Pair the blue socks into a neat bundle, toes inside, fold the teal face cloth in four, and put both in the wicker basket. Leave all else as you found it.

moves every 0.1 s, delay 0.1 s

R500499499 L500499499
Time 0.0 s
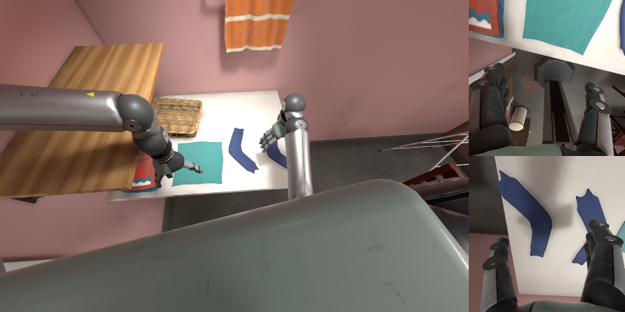C561 R547664356500600500403500477126t500425645i523574647m500574647r477574647e549636270 L446645307500600499597501523126t500576645i523426647m500426647r477426647e383541290

B504496500
B513487500
B524476500
B532468500
B535465500
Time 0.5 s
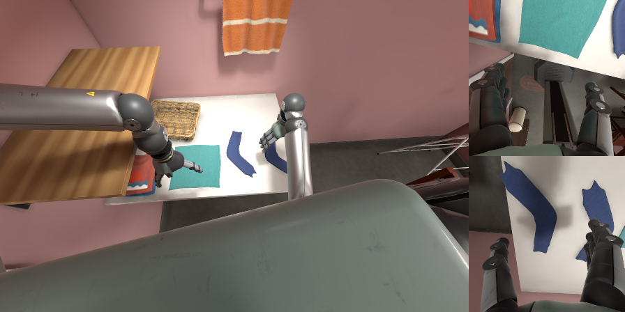C561 R548663358500600501403500477126t500425645i523574647m500574647r477574647e550636271 L447645308500600499597500523126t500576645i523426647m500426647r477426647e384541290

B532467500
B525475500
B514487501
hold
hold
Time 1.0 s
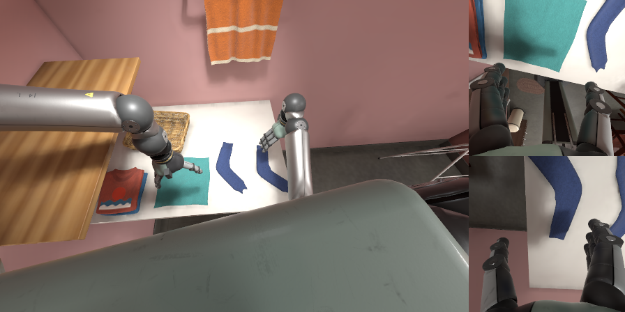C562 R546664354499600500403499477126t500425645i523574647m500574647r477574647e547636267 L445644305499600498597501523126t500576645i523426647m500426647r477426647e381541287

hold
hold
hold
hold
hold
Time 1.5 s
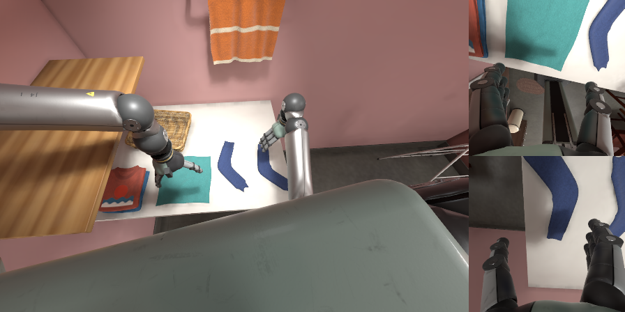C561 R547664356500600500403500477126t500425645i523574647m500574647r477574647e549636270 L446645307500600499597501523126t500576645i523426647m500426647r477426647e383541290

hold
hold
hold
R500499500
R498499502501499500500
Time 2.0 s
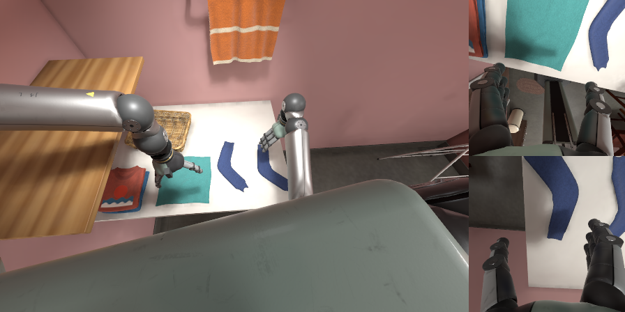C561 R547663356500600500403500477126t500425645i523574647m500574647r477574647e549636271 L446644307500600499597501523126t500576645i523426647m500426647r477426647e383541290

R494497503501498500500
R489494505502497500500
R485491507503496499500
R480490510504495499500
R476487513506494499500e503497511
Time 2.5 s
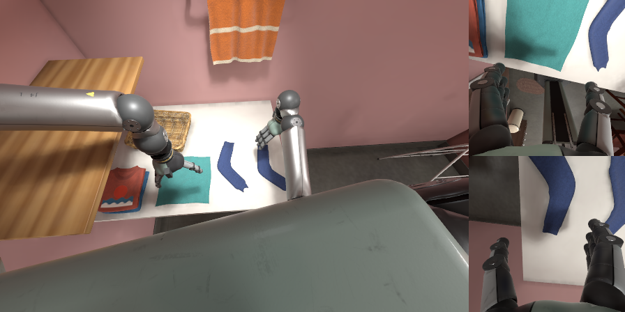C561 R542661359501600504404502471126t500425645i523574647m500574647r477574647e548635272 L446645307500600499597501523126t500576645i523426647m500426647r477426647e383541290

R472483515508494498500
R469480517510495497500
R465477517511495498500
R460473517512495498500
R457472515513494498500
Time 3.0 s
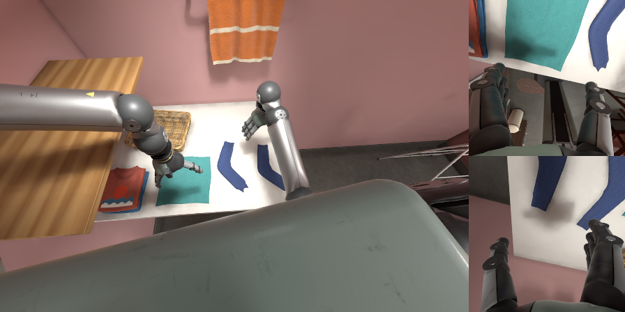C561 R524650369504598521408512463126t500425645i523574647m500574647r477574647e550633279 L446645307500600499597501523126t500576645i523426647m500426647r477426647e383541290

R455472513514493499500
R451472509515493499500
R449474504515493500500
R448476498515491501500
R447479493515490501500
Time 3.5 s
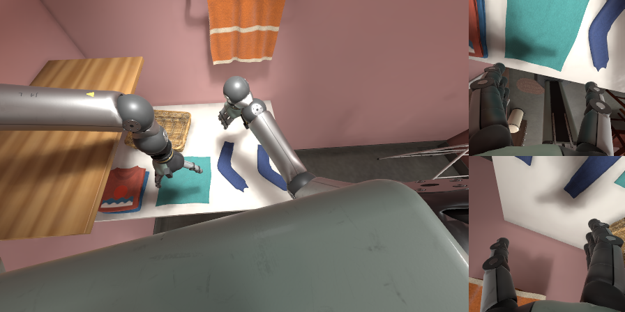C561 R498636375503588547414526457126t500425645i523574647m500574647r477574647e552629290 L446645307500600499597501523126t500576645i523426647m500426647r477426647e383541290

R447483487514490501500
R450489482512490501500
R453496478511489501500
R457502476511486500500
R462508484512477493500
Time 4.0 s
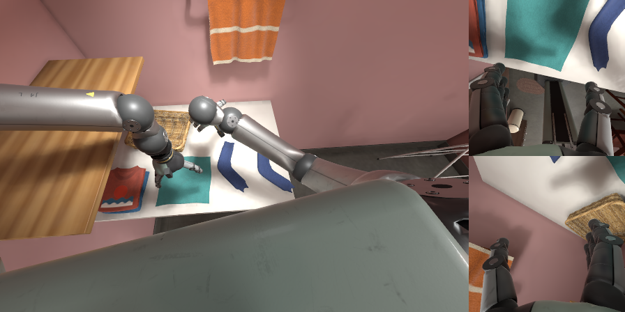C561 R469630367491574567423538448126t500425645i523574647m500574647r477574647e555621302 L446645307500600499597501523126t500576645i523426647m500426647r477426647e384541290

R469513499513466482500e502480524
R476520508511459473500e498477524
R487527510508459468500e498476523
R494531506505459467500e498473524
R490526493500463476500e495470524
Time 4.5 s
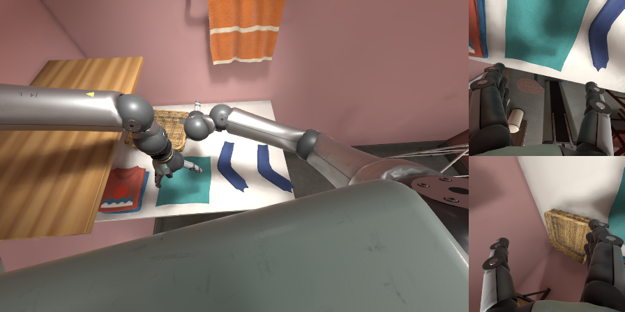C561 R456641368475568569492569428126t500425645i523574647m500574647r477574647e556608316 L446645307500600499597501523126t500576645i523426647m500426647r477426647e384541290

R478518474493472491500e490466524
R473513460487481501500e487464523
R480513456484486502500e488464520
R492516458483490499500e488464518
R506517464483493495500e489465515
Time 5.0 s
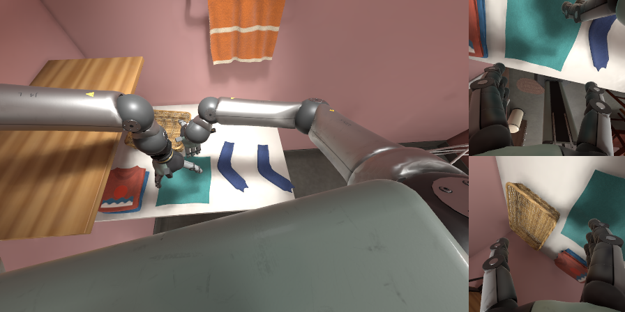C561 R445652351459581542533556424126t500425645i523574647m500574647r477574647e552591328 L446645307500600499597501523126t500576645i523426647m500426647r477426647e384541290

R517517470484496492500e491466513
R525516476485499491500e493466511
R530514481486501489500e493468509
R533511486487503488500e494471507
R534508490489504488500e494475505
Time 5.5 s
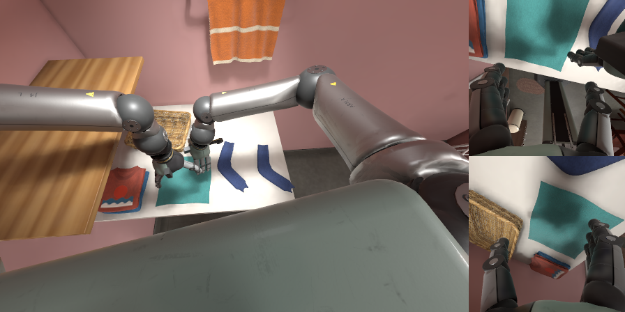C561 R458661337473595516542526413126t500425645i523574647m500574647r477574647e548572335 L446645307500600499597501523126t500576645i523426647m500426647r477426647e383541290

R534506493491505489500e496476504
R532503496493506489500e497479503
R529501498494506490500e496482502
R525500499495505492500e495487501
R520499499496504493500e497490500
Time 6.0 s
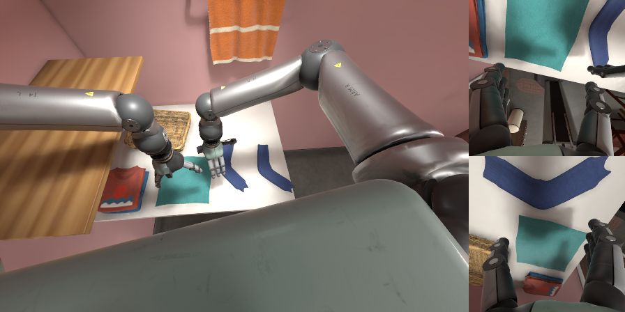C561 R475664334493600503536505407126t500425645i523574647m500574647r477574647e546560337 L446644307500600499597501523126t500576645i523426647m500426647r477426647e383541290

R515499499498503495500e497494500
R509500499499502497500e498495500
R504499499
hold
hold
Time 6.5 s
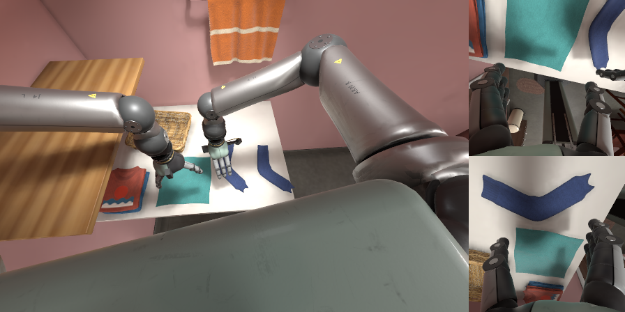C561 R481665334500600500532500405126t500425645i523574647m500574647r477574647e545557337 L446646307500600499597501523126t500576645i523426647m500426647r477426647e384542290

hold
hold
R501499499
R502499498
hold
R501499499
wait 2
R501500499t500502500i500498500m500498500r500498500
R501501499t500506500i500494500m500494500r500494500
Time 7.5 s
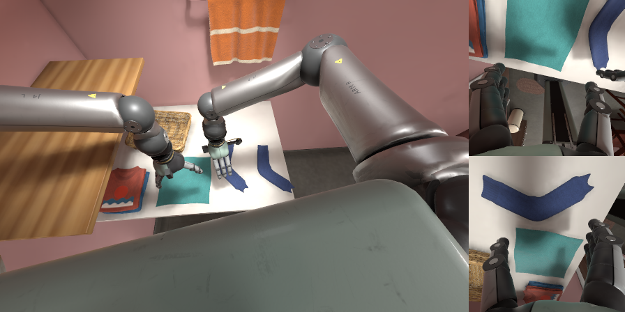C561 R481665334500600500532500405126t500425645i523574647m500574647r477574647e546557337 L446646307500600499597501523126t500576645i523426647m500426647r477426647e384542290

R501502499t500509500i500491500m500491500r500491500
R500503499t500510500i500490500m500490500r500490500
R500503499t500510500i500490500m500490500r500490500
R501503499t500508500i500490500m500490500r500490500
R501504499t500506499i500490499m500490499r500490499
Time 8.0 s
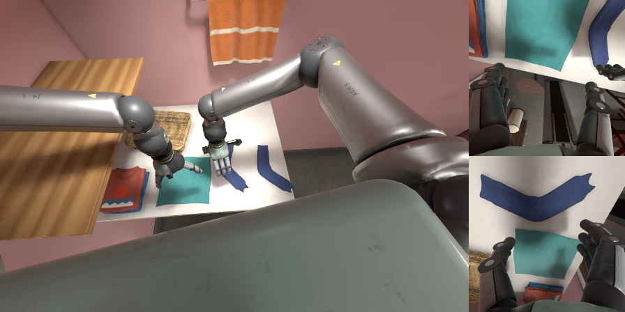C561 R481667334500600500532500405107t500436646i523561647m500561647r477561647e545558337 L446646307500600499597501523126t500576645i523426647m500426647r477426647e384542290

R501504499t500506499i500489499m500489499r500489499
R501504499t500506499i500489500m500489500r500489500
R501504499t500508499i500489500m500489500r500489500
R501504498t500509500i500489500m500489500r500489500
R501504499t500509500i500489500m500489500r500489500
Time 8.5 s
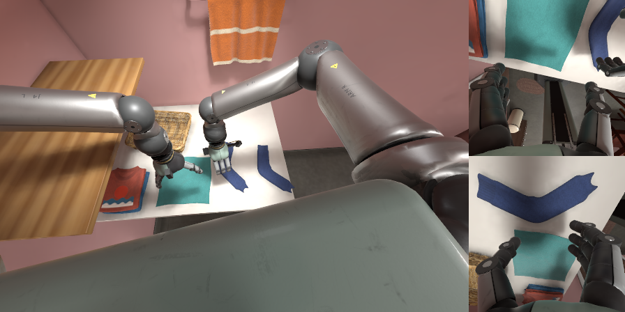C561 R481669334500600500532500405081t500446645i523545646m500545646r477545646e545560337 L446646307500600499597501523126t500576645i523426647m500426647r477426647e384542290

R501504499500501500500t500510500i500488500m500488500r500488500
R501503499t500510500i500488500m500488500r500488500
R501503499t500510500i500488500m500488500r500488500
R501504499t500510500i500494500m500494500r500494500
R500504499t500511500i500495500m500495500r500495500
